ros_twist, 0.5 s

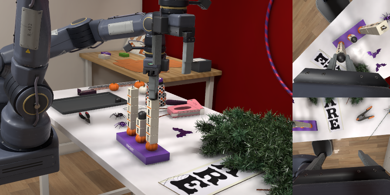R 321 -501 383, 0 0 -100, 0 -100 0, 110. L 455 -233 227, 0 0 -100, 73 69 0, 27. Base. Camera -251 -1272 571, 53 80 -27, 84 -54 3

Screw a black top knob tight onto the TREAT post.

right_twist: {linear: {x: 0.000, y: 0.000, z: 0.000}, angular: {x: 0.00, y: 0.00, z: 0.00}}
right_gripper: {position: 0.110}
left_twist: {linear: {x: -0.001, y: -0.001, z: 0.001}, angular: {x: 0.00, y: 0.00, z: -0.07}}
left_gripper: {position: 0.038}
cmd_vel: {linear: {x: 0.000, y: 0.000}, angular: {z: 0.000}}
